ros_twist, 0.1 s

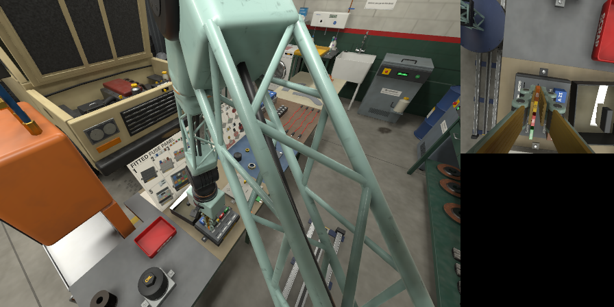R 314 564 97, 1 -1 -100, -1 100 -1, 7. Camera 48 260 871, 60 44 -67, 59 -80 0

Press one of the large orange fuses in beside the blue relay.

twist: {linear: {x: -0.003, y: 0.001, z: -0.023}, angular: {x: 0.00, y: 0.00, z: 0.00}}
gripper: {position: 0.000}
